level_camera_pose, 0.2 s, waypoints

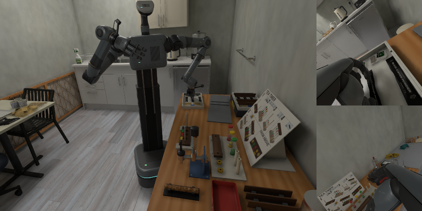R -99 114 977, 80 55 24, 27 2 -96, 96, tips 17 -13 122, 29 106 123, 6 107 125, -18 107 121. L 275 646 1559, 1 100 1, 5 1 -100, 26, tips 17 -17 107, 27 -75 109, 6 -44 75, -13 -40 67. Base. Camera 662, -3 41 91, 100 6 0
R475529494580555524527502404096t500500500i500500500m500500500r500500500 L569661640501600501505501400026t500500500i500500500m500500500r500500500 B500500500

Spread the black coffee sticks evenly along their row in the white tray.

R475528494 L569663640501600501507501400026
